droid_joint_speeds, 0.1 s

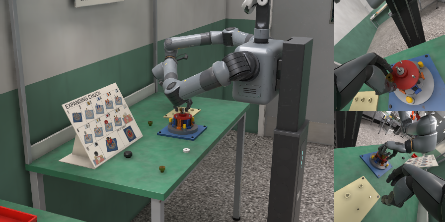R joints 81 58 -84 65 137 -82 -94, 609 -240 172, 0 0 -100, -35 94 0, 40, tips 17 18 124, 26 75 125, 6 75 125, -13 40 66. L joints 58 16 -50 80 94 -101 -82, 466 -69 114, -2 0 -100, 88 47 -2, 32, tips 17 -23 124, 26 -71 125, 6 -71 125, -13 -40 66. Torso joints 696. Base. Camera -498 1934 813, 44 -84 -31, -89 -46 0

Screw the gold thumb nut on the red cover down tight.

[0.00, 0.00, 0.00, -0.01, 0.00, 0.00, -0.01, 0.58, 0.000, 0.000, 0.000, 0.000, 0.000, 0.000, 0.000, 0.000, 0.000, 0.000, 0.000, 0.000, -0.23, 0.19, 0.04, 0.49, -0.27, 0.39, 0.76, 0.66, 0.000, 0.000, 0.000, 0.000, 0.000, 0.000, 0.000, 0.000, 0.000, 0.000, 0.000, 0.000, 0.000, 0.000, 0.000, 0.00]
